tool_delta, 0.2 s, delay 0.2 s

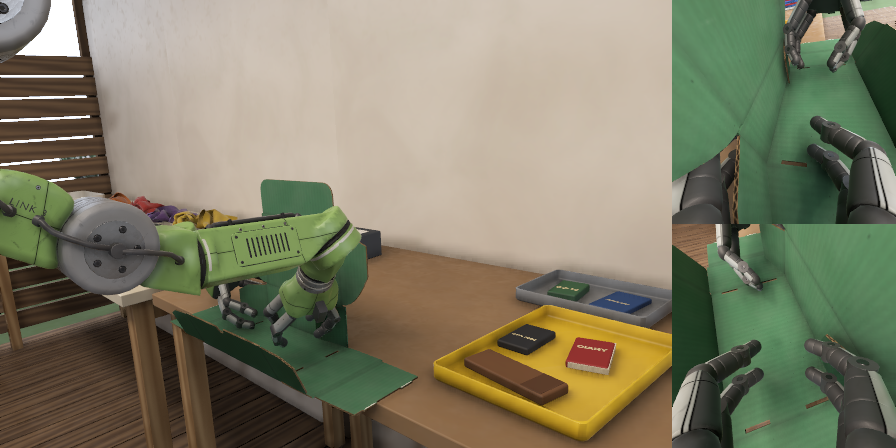R -92 360 884, -28 77 58, 90 0 43, 47, tips 18 -33 147, 18 31 146, -18 33 147, -18 -33 147. L -174 369 1023, 74 50 -45, -61 19 -77, 58, tips 18 36 147, 18 -37 147, -18 -36 147, -18 36 147. Base. Camera 406, -1 20 98, 100 7 0

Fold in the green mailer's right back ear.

R497501498500501499504t500499500i500504500m500500500r500500500 L492504508502499502497t500500500i500504500m500500500r500496501 B500500500
